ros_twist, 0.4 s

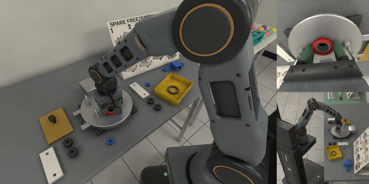R 385 -275 56, 0 -1 -100, 84 55 0, 58. Base. Camera 311 108 529, -8 -70 -71, -100 9 2

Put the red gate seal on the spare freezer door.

twist: {linear: {x: 0.000, y: 0.000, z: 0.004}, angular: {x: -0.01, y: 0.01, z: 0.00}}
gripper: {position: 0.071}
cmd_vel: {linear: {x: 0.000, y: 0.000}, angular: {z: 0.000}}
